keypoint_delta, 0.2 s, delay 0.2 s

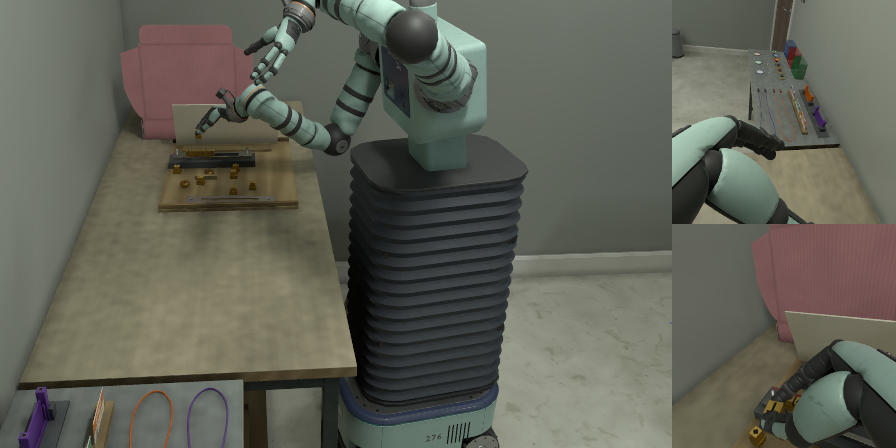R -346 714 1906, -75 64 -18, -23 0 97, 1, tips 13 30 104, 13 51 105, 6 37 55. L -151 402 1439, -78 63 -4, -24 -24 94, 81, tips 13 10 103, 18 -89 104, 3 -89 105. Base. Camera 860, 1 46 89, 100 -2 0

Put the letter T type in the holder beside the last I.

R534525570495501524500501516t502510497i501490497m500500499 L500500500 B500500500
